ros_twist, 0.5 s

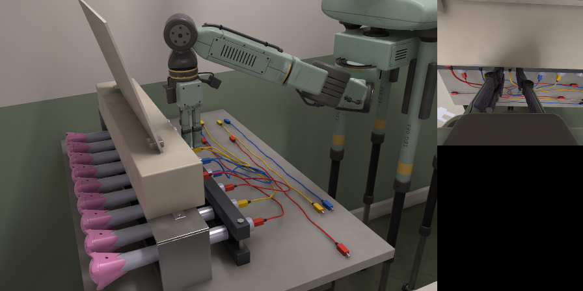R 834 16 194, 0 0 -100, -16 -99 0, 23. Base. Camera 1235 771 600, -48 -75 -45, -83 56 -4

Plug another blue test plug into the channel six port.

twist: {linear: {x: -0.124, y: -0.160, z: 0.008}, angular: {x: 0.01, y: 0.00, z: -0.63}}
gripper: {position: 0.023}
cmd_vel: {linear: {x: 0.000, y: 0.000}, angular: {z: 0.000}}
